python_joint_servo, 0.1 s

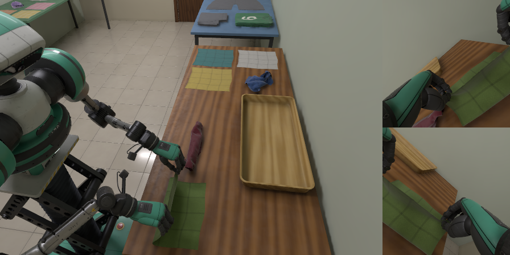R joints 13 37 -34 123 4 -67 43, 470 -125 884, 23 3 -97, 97 11 23, 0, tips 16 45 122, 22 56 126, 4 55 124, -12 50 122, -28 53 109. L joints 9 23 -30 122 -4 -70 34, 468 99 883, 23 -2 -97, -97 9 -23, 0, tips 16 -47 121, 23 -55 126, 5 -53 124, -12 -49 122, -28 -52 110. Torso joints 300. Base. Camera 654 -532 1680, -14 74 -66, 99 15 -3
right.servo_j([0.235, 0.638, -0.601, 2.154, 0.067, -1.171, 0.751])
right.gripper.move(0.000)
right.move_thumb(0.016, 0.045, 0.122)
right.move_index(0.022, 0.056, 0.126)
right.move_middle(0.004, 0.055, 0.124)
right.move_ring(-0.012, 0.050, 0.122)
right.move_little(-0.028, 0.053, 0.109)
left.servo_j([0.150, 0.401, -0.528, 2.134, -0.070, -1.229, 0.595])
left.gripper.move(0.000)
left.move_thumb(0.016, -0.047, 0.121)
left.move_index(0.023, -0.055, 0.126)
left.move_middle(0.005, -0.053, 0.124)
left.move_ring(-0.012, -0.049, 0.122)
left.move_little(-0.028, -0.052, 0.110)
torso.move(0.300)
base.move(0.000, 0.000, 0.000)

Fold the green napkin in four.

right.servo_j([0.292, 0.606, -0.608, 2.074, 0.106, -1.165, 0.719])
right.move_thumb(0.016, 0.050, 0.121)
right.move_index(0.021, 0.048, 0.123)
right.move_middle(0.004, 0.054, 0.124)
right.move_ring(-0.012, 0.051, 0.122)
left.servo_j([0.207, 0.377, -0.522, 2.057, -0.030, -1.224, 0.573])
left.move_thumb(0.017, -0.062, 0.113)
left.move_index(0.020, -0.041, 0.120)
left.move_middle(0.004, -0.049, 0.122)
left.move_ring(-0.012, -0.050, 0.122)
